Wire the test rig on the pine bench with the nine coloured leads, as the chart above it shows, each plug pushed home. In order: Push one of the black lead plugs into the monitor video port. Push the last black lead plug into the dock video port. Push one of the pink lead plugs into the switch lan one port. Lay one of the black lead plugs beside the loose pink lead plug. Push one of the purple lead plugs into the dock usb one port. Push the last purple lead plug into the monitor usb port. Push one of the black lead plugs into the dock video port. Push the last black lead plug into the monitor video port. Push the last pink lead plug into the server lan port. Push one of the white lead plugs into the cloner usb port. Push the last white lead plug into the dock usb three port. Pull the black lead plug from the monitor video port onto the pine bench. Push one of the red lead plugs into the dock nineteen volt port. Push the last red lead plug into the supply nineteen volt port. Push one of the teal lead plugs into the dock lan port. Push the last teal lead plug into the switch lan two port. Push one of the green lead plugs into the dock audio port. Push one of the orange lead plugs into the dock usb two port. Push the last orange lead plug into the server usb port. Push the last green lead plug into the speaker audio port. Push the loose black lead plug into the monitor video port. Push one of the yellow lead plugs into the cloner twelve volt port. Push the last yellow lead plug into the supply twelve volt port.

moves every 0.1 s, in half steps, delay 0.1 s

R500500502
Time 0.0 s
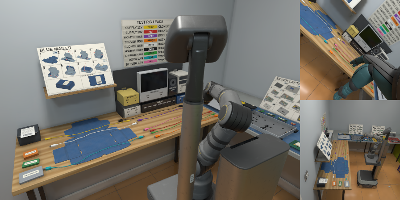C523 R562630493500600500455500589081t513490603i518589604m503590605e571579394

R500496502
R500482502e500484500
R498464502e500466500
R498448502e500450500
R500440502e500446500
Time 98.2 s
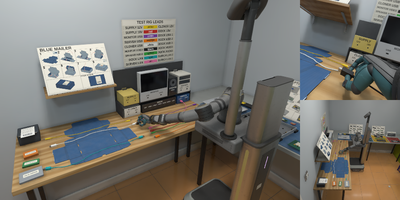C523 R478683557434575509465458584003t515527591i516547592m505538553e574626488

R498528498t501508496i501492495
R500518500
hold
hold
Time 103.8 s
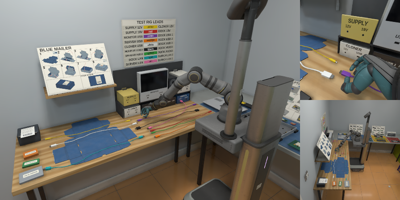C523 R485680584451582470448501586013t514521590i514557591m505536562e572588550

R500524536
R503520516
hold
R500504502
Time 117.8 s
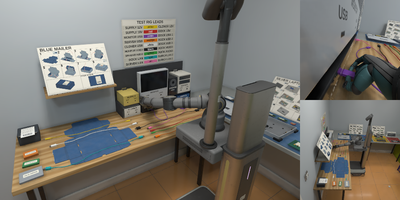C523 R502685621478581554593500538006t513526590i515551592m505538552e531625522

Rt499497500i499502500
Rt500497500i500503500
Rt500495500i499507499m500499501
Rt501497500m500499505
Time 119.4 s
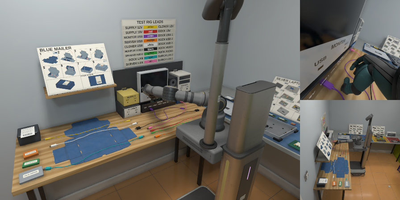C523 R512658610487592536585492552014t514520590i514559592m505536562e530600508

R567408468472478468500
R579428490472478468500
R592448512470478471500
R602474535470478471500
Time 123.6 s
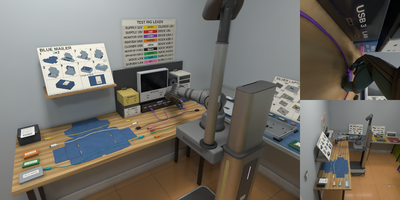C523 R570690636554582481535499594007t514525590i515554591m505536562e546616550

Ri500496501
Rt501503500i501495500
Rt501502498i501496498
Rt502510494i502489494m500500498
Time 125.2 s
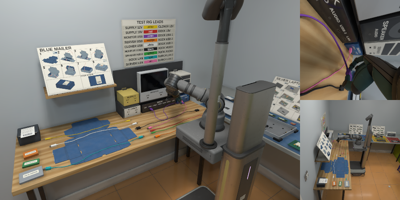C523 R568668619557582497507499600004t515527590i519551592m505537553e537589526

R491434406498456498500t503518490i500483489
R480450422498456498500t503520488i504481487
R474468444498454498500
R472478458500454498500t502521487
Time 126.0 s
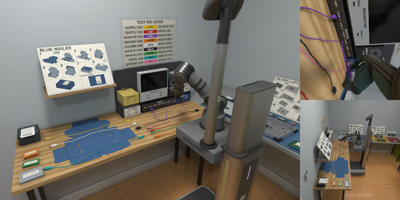C523 R560656599550582528453499588005t515527591i516551592m505538552e548569502

R462496478498454500500
R458496479500454500500
R454498482500454500500
R454498482500454500500
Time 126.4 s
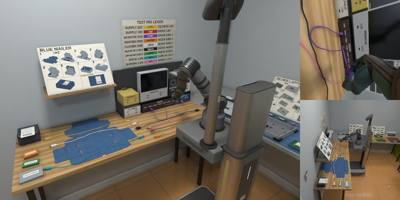C523 R552655596541582540430500571006t515526590i515551592m505538552e554564501

R452500482500454500500
R452500482500452500500
R452500482498452500500
R452500484498452500500t501511495i502490494m500499501
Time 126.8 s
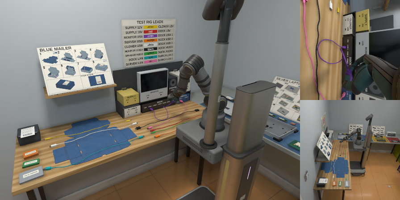C523 R543655593528582551412500548006t515526590i515551592m505538552e559560503

R452500484498454502500
R452500484500454502500t501513494i502488493
R453500486500454502500t501511495i502490494e510494525
R453500488500454500500t501510495i502491495e502500524
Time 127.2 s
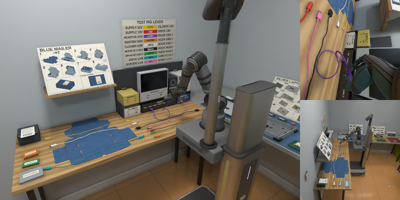C523 R534655590512582556402500522005t515526590i515551592m505538552e563558508

R456500494498454500500e495504527
R455500498498452500500e487510529
R452502506498452500500
R446502516500452500500
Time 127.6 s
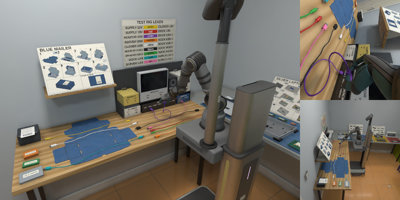C523 R525655589496582557400500493005t515526590i515551592m505538552e561559513

R435504534500454500500
R428506551500454500500t500509496
R425508568498458500500t501512495i502489494
R430508575498462500500t501514493i502487492e449574570
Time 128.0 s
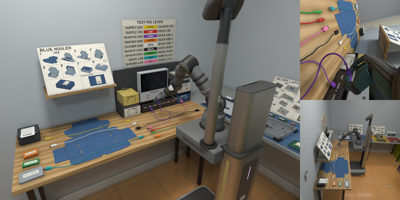C523 R512656596481582554406501466005t515526590i516551592m505538552e552567522

R443506569500468502500t502516492i503486491
R457506556500476502500t502517491i501484489
R469504544500486502500t503519489i501482487
R476504539500492502500t503520487i504481486
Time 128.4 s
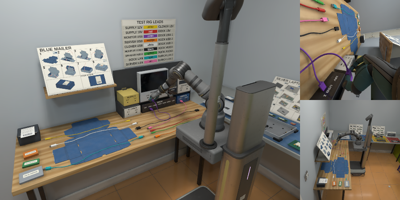C523 R503657607472582549413500451005t514527590i516551592m505538552e547578532

R481504532
R485504527t503519489i503483488
R489500518t503519488i503482487
Rt503516491i503485490
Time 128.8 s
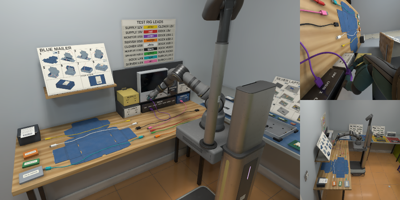C523 R500658612471582549414500449005t514527591i516551592m505538552e546582536

Rt502511494i502489493m500501499
Rt501509496i501491495
Rt501509495
hold
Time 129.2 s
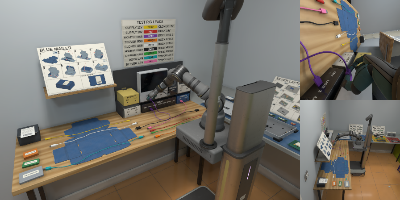C523 R499658612471582549414500449006t515526591i515551592m505538552e546582536

hold
hold
R497500509
R494500513
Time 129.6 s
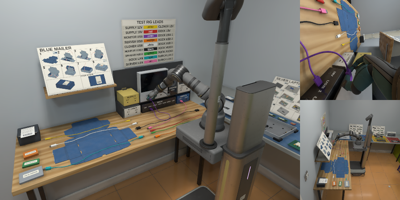C523 R499658612471582549414500449006t515526590i515551592m505538552e546583536

R493500518
R493500516
R495498515
R494498513
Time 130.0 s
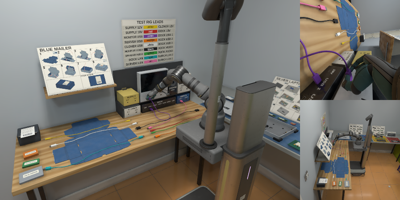C523 R498658615471582549414500449006t515526590i515551591m505538552e546585538

hold
R497500507t499512495i502489494m500499501
Rt500514493i503487492
Rt500516492i503486491
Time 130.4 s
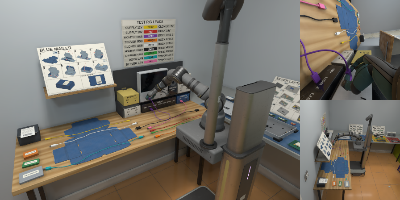C523 R497658616471582549414500449005t516526590i515551591m505538552e546585539

Rt500518490i503484489
Rt500521488i504482487
R499500506500498500500
R497500507500496500500i503480486
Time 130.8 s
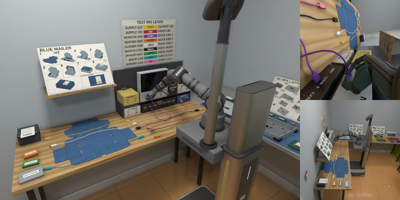C523 R497658616471582549414500449005t516527590i516551591m505538552e546585539

R496500511500494500500t501521487
R494500513500492500500
R495500515500492500500
R495502515500494500500
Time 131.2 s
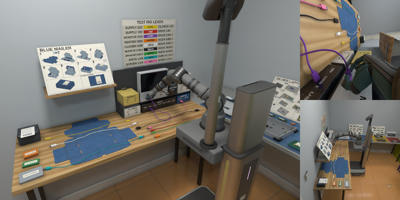C523 R497658617469582548416500445005t517527590i516551591m505538552e546587541

R493502516500496500500
R493502516500496500500
R492500514500496500500
R493502516500496502500
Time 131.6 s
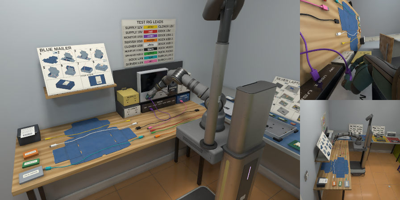C523 R497658618468582547418500443005t517527590i516551591m505538552e547588542

hold
R494502513
hold
hold
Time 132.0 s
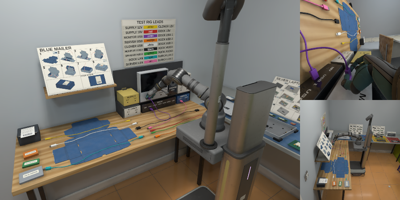C523 R496658618466582547418500442005t518527590i516551591m505538552e547589543

hold
R497500507
R500500502t499516491i503484490
Rt499506498i501494498
R502500500t500499500i500501500
Rt500498500
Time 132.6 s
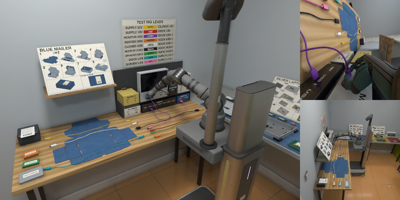C523 R496658618466582547418500442005t518527590i515551591m505538552e547589543

Rt500498500i500502500
Rt500497500i500502500
Rt499495500i499506500m500500502
Rt498496500m500499505
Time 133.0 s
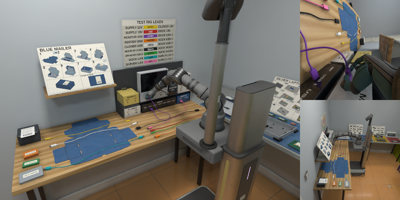C523 R496658618466582547418500442010t517523590i515554592m505537553e547589543

Rm500498506
Rt498500500m500499506
R502498500m500500505
R504486497
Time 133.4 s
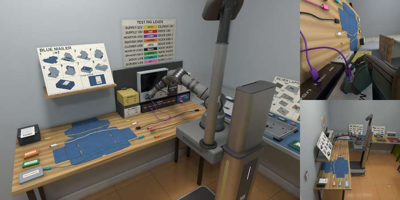C523 R496658618466582547418500442013t515521590i515558592m505536560e547589543

R507468493t499497500i499503500
R514448485500504500500
R522436474500508500500t499497500m500500501
R541442458500518498500e509430435
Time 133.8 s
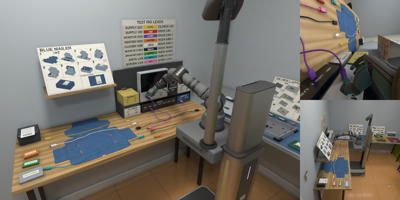C523 R498651616467582548417500444017t514518590i514561592m505536562e548583539

R561454442500526498500
R581468433500536500500
R594474433500542500500
R604482445498544500500
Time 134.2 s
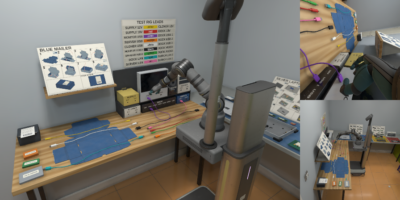C523 R511644605477581554408500461018t514518590i514561592m505536562e553567524

R611490462498546498500e565436442
R619496483498546498500e564452460
R624500498498546498500e560460473
R628500510498546498500e560468483
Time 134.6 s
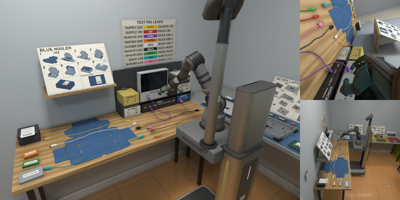C523 R531643600492582557401499488018t514518590i514561592m505536562e565557516

R627500516500546498500e557474490
R624500523500546498500e548482494
R619500530500546498500e533488500
R617500540500546498500e512498510
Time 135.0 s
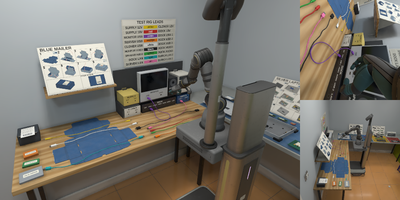C523 R554643604508582557401499515018t514518590i514561592m505536562e574554515

R614500549500546498500e491506520
R610502558500546500500e473516531
R605502565500548500500e463524543
R597512566500546500500e457532552
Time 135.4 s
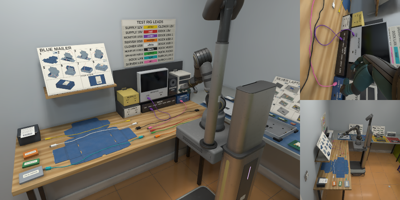C523 R574643613524582552409500542018t514518590i514561592m505536562e571556520

R588524560500546498500e456538559
R578544551500546498500e452548563
R566560541500546500500e450556564
R554582529502546500500
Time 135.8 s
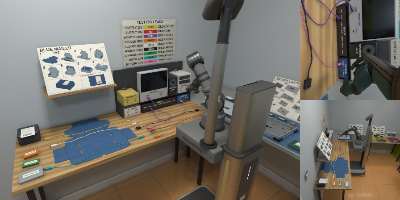C523 R589649622537582542425500566018t514518590i514561592m505536562e563563531

R542598519502546500500
R533612512502544498500
R528618507500542498500e438606550
R521610504500536500500e446604540
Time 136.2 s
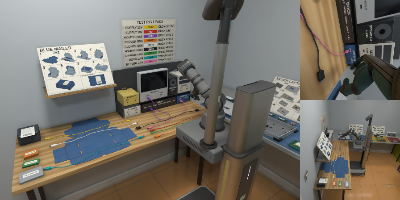C523 R596668624548582531445500584018t514518590i514561592m505536562e553579541

R516596501500528500500
R508570501502518500500
R504548501500510500500
R500526500500506500500
